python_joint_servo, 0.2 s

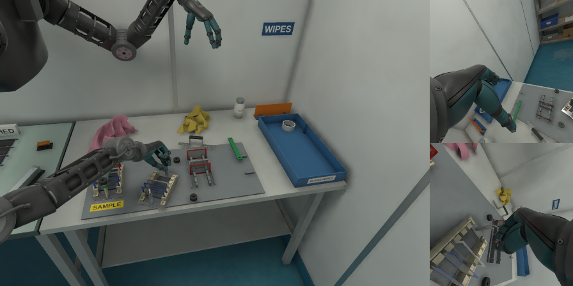R joints 0 45 -49 117 2 -33 -11, 406 -117 903, 55 -13 -83, 34 94 8, 7, tips 15 35 125, 23 57 126, 6 56 125, -10 40 62. L joints 46 15 -18 104 49 -98 -1, 567 96 1271, 1 -15 -99, -74 66 -10, 96, tips 15 12 123, 21 -106 124, 4 -106 125, -13 -107 122. Torso joints 519. Base. Camera 406 -808 1568, 20 75 -63, 98 -21 5
right.servo_j([0.004, 0.789, -0.856, 2.037, 0.040, -0.573, -0.199])
right.gripper.move(0.007)
right.move_thumb(0.015, 0.035, 0.125)
right.move_index(0.023, 0.057, 0.126)
right.move_middle(0.006, 0.056, 0.125)
right.move_ring(-0.010, 0.040, 0.062)
left.servo_j([0.803, 0.262, -0.314, 1.820, 0.850, -1.717, -0.012])
left.gripper.move(0.096)
left.move_thumb(0.015, 0.012, 0.123)
left.move_index(0.021, -0.106, 0.124)
left.move_middle(0.004, -0.106, 0.125)
left.move_ring(-0.013, -0.107, 0.122)
torso.move(0.519)
base.move(0.000, 0.000, 0.000)

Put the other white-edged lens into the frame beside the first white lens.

right.servo_j([0.264, 0.753, -0.968, 1.889, 0.503, -0.548, -0.541])
right.gripper.move(0.005)
right.move_thumb(0.015, 0.037, 0.125)
right.move_index(0.024, 0.057, 0.126)
right.move_ring(-0.010, 0.040, 0.065)
left.servo_j([0.802, 0.262, -0.313, 1.820, 0.851, -1.716, -0.012])
